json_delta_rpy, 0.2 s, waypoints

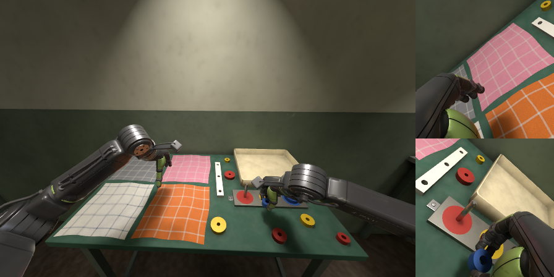R 467 -194 891, 0 0 -100, 100 1 0, 24, tips 16 27 124, 24 66 125, 6 65 126, -10 43 56, -22 42 51. L 534 190 952, 0 0 -100, -100 0 0, 96, tips 15 12 123, 21 -106 124, 4 -106 125, -13 -107 122, -28 -104 102. Base. Camera 114 3 1310, 90 4 -44, 4 -100 0

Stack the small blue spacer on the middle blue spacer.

{"right": {"position": {"x": 18.4, "y": -30.8, "z": 12.0}, "rotation": {"roll": 0.0, "pitch": -0.1, "yaw": -0.1}, "grip": 0.09, "thumb": {"thumb_x": 0.3, "thumb_y": 18.0, "thumb_z": -5.0}, "index": {"index_x": -0.6, "index_y": -8.0, "index_z": -2.1}, "middle": {"middle_x": -0.1, "middle_y": -9.6, "middle_z": -3.4}, "ring": {"ring_x": -0.6, "ring_y": 0.6, "ring_z": 0.0}, "little": {"little_x": 0.2, "little_y": 0.5, "little_z": 0.1}}, "left": {"position": {"x": 0.0, "y": 0.2, "z": -0.1}, "rotation": {"roll": 0.0, "pitch": -0.1, "yaw": 0.0}}, "base": {"forward": -0.1, "left": 0.2, "turn_left": 0.0}}
